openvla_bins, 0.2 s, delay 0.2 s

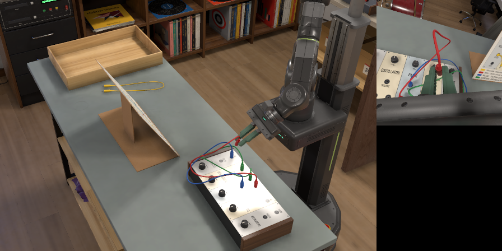R 169 49 1550, -75 62 21, -53 -76 37, 10. Base. Camera 2118, 0 -77 -63

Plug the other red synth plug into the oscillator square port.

143 160 117 102 140 124 0 128 128 128
